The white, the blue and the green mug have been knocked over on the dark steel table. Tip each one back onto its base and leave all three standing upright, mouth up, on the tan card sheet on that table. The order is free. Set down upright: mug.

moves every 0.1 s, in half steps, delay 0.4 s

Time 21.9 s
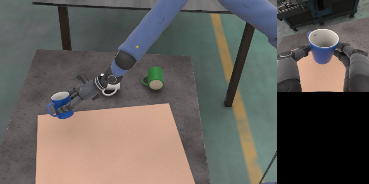C543 R429792536419559496512524596070t500454677i515546678m485545678e561657581

R506522480513486514500e478544495
R505524487509490509500
R506524488
R505512493501498502500
hold
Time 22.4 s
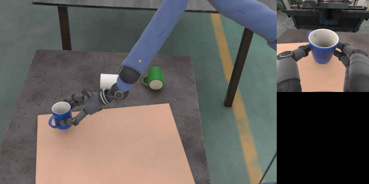C543 R430798526411545491493505600070t500454677i515546678m485545678e556665578

hold
R504494503
R503496501
R502500499
R504502498
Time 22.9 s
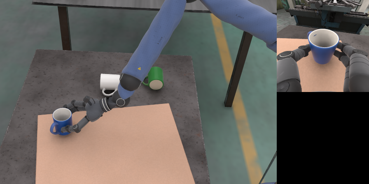C543 R430803524410542489488500599070t500454677i515546678m485545678e554669575

R504504500
R504504500
R504504500
R503502501
R503502501
